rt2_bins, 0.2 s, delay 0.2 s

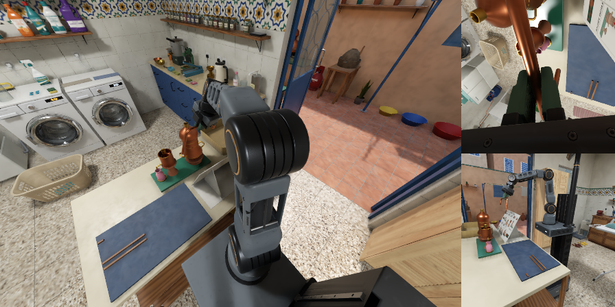R 505 -105 1233, 46 17 -87, -87 -10 -48, 11. Base. Camera 4 117 1613, 55 -42 -72, -61 -80 0

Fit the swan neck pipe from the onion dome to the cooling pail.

0 152 143 124 117 140 122 255 128 128 128
